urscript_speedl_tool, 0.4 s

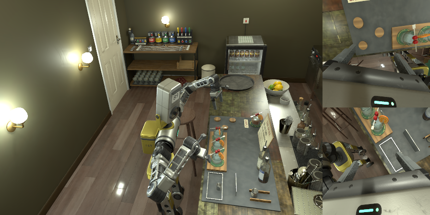R 136 1028 1062, 27 87 42, 84 0 -54, 110. L 348 1043 1630, 18 98 -11, -54 0 -84, 110. Base. Camera 1249, -4 54 84, 100 8 0

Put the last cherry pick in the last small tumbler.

halt
